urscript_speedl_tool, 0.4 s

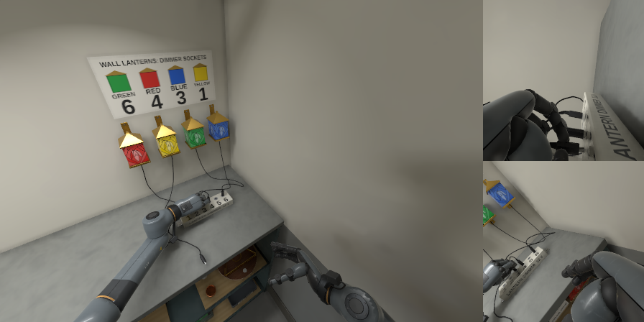R 99 566 251, -93 34 14, 24 26 94, 96, tips 17 -13 122, 29 106 123, 6 107 125, -18 107 121. L -179 618 541, 12 55 83, -88 45 -16, 0, tips 14 -33 107, 25 -54 109, 6 -45 63, -14 -43 56. Base. Camera 678, 0 59 81, 100 0 0

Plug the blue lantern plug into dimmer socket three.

speedl(in_tool([0.000, 0.000, 0.000, 0.00, 0.00, 0.00]), a=5) # right
rq_move(0) # right
set_thumb([0.000, 0.000, 0.000]) # right
set_index([0.000, 0.000, 0.000]) # right
set_middle([0.000, 0.000, 0.000]) # right
set_ring([0.000, 0.000, 0.000]) # right
speedl(in_tool([0.015, 0.008, 0.009, 0.15, 0.05, -0.21]), a=5) # left
rq_move(254) # left
set_thumb([0.002, -0.012, -0.008]) # left
set_index([0.000, 0.010, -0.010]) # left
set_middle([0.000, 0.000, 0.000]) # left
set_ring([0.000, 0.000, 0.000]) # left
set_base([0.000, 0.000, 0.000])
